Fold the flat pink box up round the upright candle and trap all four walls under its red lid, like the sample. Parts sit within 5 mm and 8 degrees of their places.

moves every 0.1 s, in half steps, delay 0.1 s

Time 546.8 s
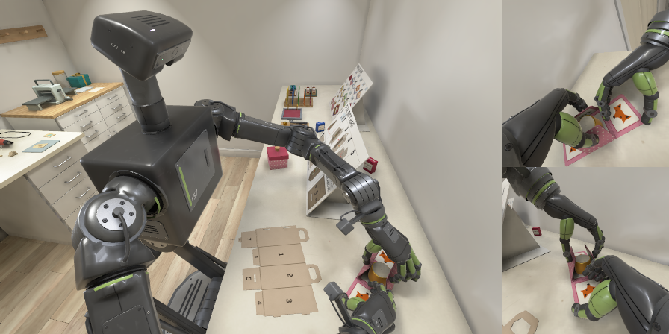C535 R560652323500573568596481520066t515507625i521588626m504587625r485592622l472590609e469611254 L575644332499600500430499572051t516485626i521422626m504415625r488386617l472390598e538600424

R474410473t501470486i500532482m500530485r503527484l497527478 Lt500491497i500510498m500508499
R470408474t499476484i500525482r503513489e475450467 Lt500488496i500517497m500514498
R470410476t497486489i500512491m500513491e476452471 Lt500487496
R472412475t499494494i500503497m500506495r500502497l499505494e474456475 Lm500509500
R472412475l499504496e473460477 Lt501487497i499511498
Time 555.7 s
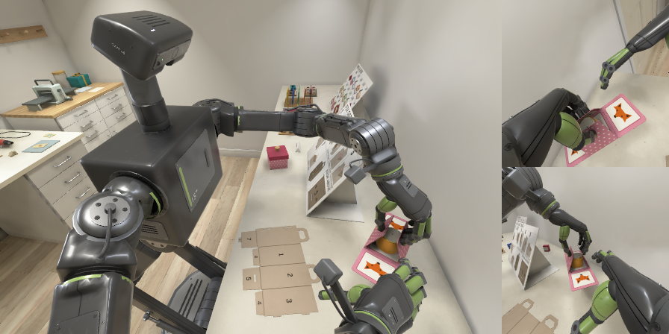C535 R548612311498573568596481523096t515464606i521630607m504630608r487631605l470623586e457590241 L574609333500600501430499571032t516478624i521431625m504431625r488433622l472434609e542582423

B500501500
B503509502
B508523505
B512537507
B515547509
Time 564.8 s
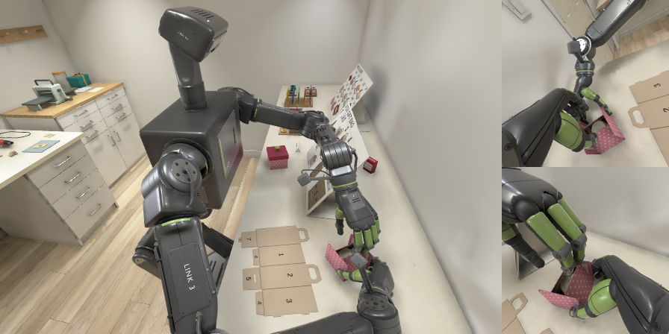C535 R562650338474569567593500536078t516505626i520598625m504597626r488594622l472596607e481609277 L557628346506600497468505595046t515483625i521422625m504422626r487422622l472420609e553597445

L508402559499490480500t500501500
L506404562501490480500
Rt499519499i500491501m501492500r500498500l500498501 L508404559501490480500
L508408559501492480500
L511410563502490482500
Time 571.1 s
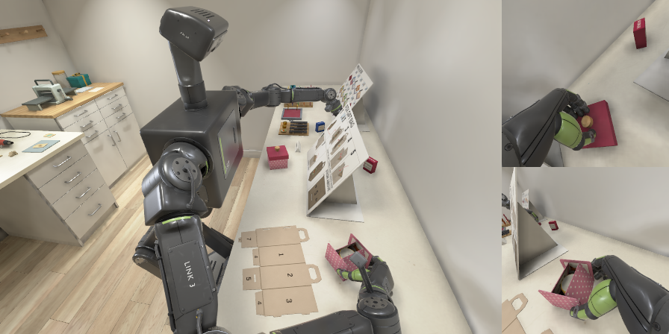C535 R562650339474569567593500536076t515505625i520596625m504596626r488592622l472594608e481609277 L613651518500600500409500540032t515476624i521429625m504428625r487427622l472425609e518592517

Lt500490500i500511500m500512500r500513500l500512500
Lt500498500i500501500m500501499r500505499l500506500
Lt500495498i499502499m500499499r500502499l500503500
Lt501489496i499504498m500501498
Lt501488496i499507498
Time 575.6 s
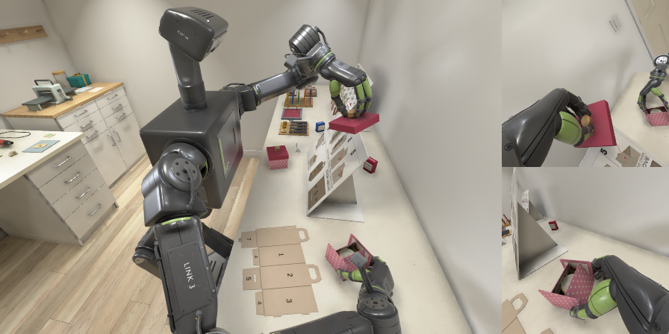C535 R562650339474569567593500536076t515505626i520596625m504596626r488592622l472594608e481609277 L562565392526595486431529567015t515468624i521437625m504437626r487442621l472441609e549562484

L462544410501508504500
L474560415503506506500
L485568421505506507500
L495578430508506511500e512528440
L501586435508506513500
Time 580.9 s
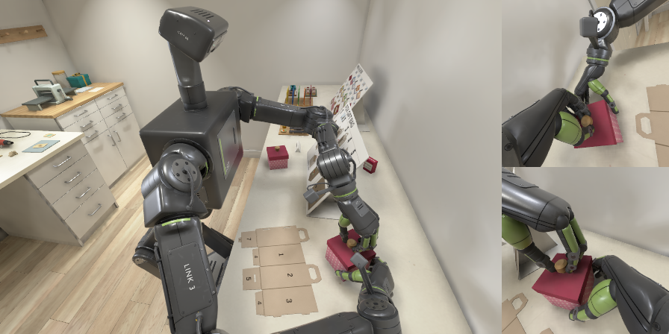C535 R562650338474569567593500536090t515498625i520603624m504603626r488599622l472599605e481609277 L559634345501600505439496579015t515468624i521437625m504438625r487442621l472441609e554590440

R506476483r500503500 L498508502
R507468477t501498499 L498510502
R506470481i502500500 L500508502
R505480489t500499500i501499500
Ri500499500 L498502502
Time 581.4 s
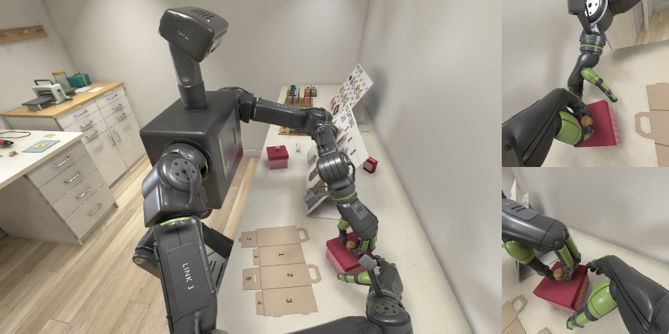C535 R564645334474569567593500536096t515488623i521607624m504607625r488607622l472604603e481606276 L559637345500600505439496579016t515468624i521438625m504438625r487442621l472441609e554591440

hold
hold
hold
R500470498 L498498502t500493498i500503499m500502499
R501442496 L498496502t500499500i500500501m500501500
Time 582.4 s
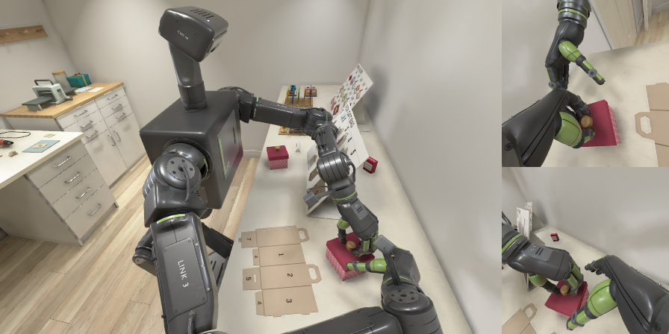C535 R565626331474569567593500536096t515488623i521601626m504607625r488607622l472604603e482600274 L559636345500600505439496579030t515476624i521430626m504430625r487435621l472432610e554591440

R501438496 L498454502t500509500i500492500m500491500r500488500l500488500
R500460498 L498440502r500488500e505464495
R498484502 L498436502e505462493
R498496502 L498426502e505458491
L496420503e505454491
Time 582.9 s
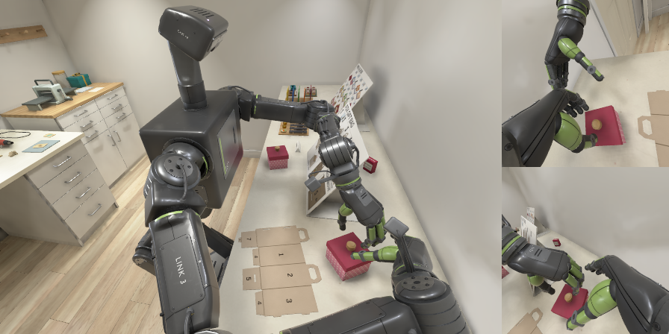C535 R566616330474569567593500536096t515488623i521601626m504607625r488607622l472604603e483595273 L559624345500600505439496579049t514485624i521421626m504421625r487421621l472418610e555585439

Re502498500 L496424503
L496438503
L498462502
hold
hold
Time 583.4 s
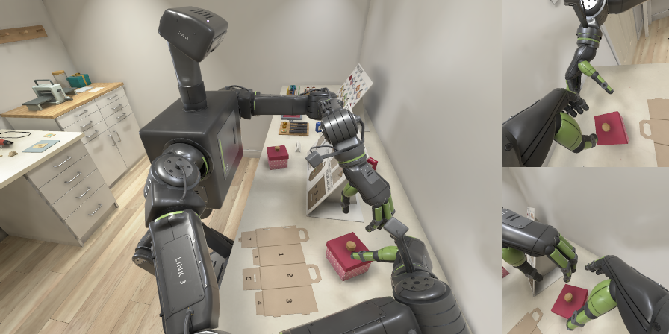C535 R566616330474569567593500536096t515488623i521601626m504607625r488607622l472604603e483595272 L559609345500600505439496579049t515485624i521421626m504421625r487420621l472418610e556575438

L500498502
hold
hold
hold
hold
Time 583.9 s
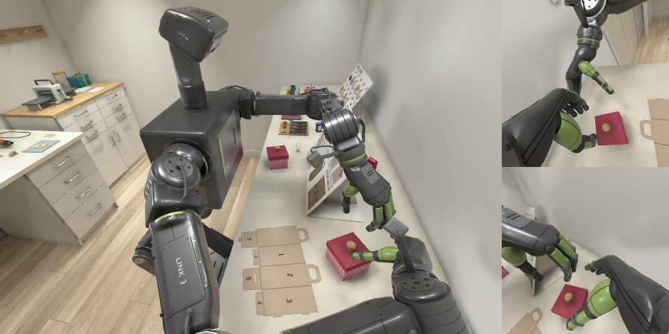C535 R566616330474569567593500537096t515488623i521601626m504607625r488607622l472604603e483595272 L559609345500600505439496579049t515485624i521421626m504421625r487420621l472418610e556575438

hold
hold
hold
hold
hold
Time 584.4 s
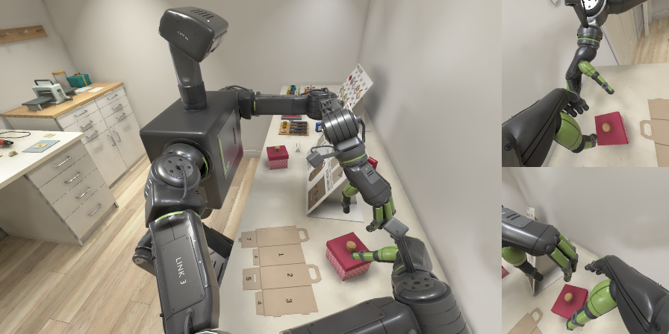C535 R566616330474569567593500537096t515488623i521601626m504607625r488607622l472604603e483595272 L559609345500600505439496579049t515485624i521421626m504421625r487420621l472418610e556575438

done
